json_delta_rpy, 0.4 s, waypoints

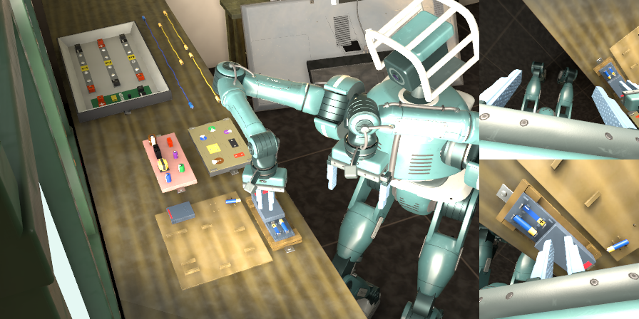R 357 -268 70, 0 0 -100, 37 -93 0, 18. L 416 19 302, 0 0 -100, 0 -100 0, 110. Base. Camera 1337 416 1241, -60 -47 -64, -57 82 -6

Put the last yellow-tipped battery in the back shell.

{"right": {"position": {"x": -11.2, "y": -94.9, "z": -0.9}, "rotation": {"roll": -0.4, "pitch": 0.0, "yaw": -52.9}}, "left": {"position": {"x": 0.1, "y": 0.0, "z": -0.1}}, "base": {"forward": -0.1, "left": 0.0, "turn_left": 0.0}}
